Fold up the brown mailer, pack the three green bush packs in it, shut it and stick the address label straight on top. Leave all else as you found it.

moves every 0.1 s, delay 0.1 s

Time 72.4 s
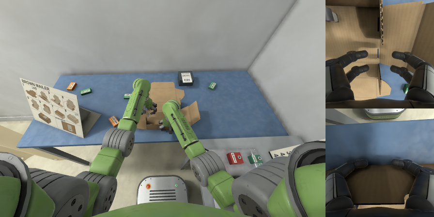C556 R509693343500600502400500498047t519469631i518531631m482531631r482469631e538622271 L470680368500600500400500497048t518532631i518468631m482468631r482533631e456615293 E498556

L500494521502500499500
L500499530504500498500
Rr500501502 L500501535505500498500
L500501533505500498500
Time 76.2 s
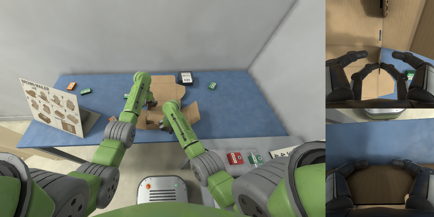C556 R509693343500600502400500498046t518469632i518530630m482531630r482469630e538622271 L471675378500600508400501497048t518532631i518468631m482493643r482507643e457612299 E498556

L501499477
Ri500501501 L501502477
L501504478
L501506480
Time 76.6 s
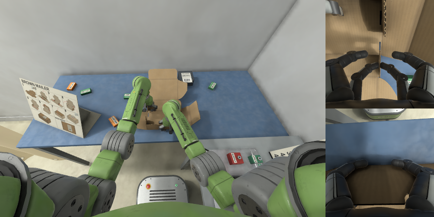C556 R509693343500600502400500498047t519468632i518531630m482531630r482469630e538622271 L471674369500600508400501497048t518532631i518468631m482493643r482507643e456615290 E498556

L500508482
L500509484
Ri500499500 L501510485
L501510487
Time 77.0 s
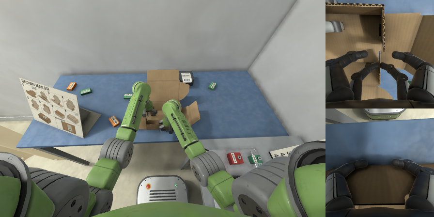C556 R509693343500600502400500498047t519468632i518532631m482531630r482469630e538622271 L471677362500600508400501497048t518532631i518468631m482493643r482507643e456618283 E498556

L501510489
L500510490
L500510491
L501508494
